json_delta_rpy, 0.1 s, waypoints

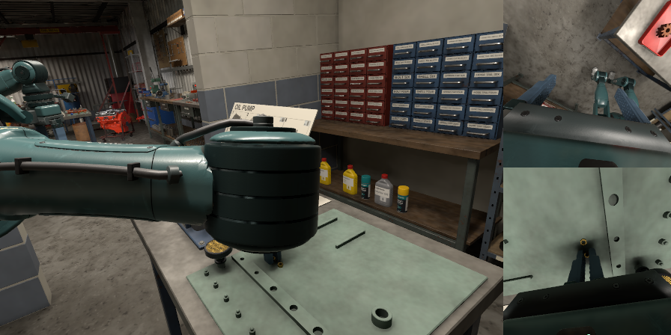R 422 -346 12, 0 0 -100, -92 38 0, 9. L 336 319 214, 0 0 -100, 0 -100 0, 110. Base. Camera 11 -631 376, 75 57 -33, 58 -81 -10

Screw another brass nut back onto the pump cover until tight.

{"right": {"position": {"x": 5.0, "y": 14.4, "z": 24.3}, "rotation": {"roll": 0.0, "pitch": 0.0, "yaw": 8.0}, "grip": 0.00}, "left": {"position": {"x": 0.6, "y": -0.4, "z": 0.0}}, "base": {"forward": -0.1, "left": -0.1, "turn_left": 0.0}}
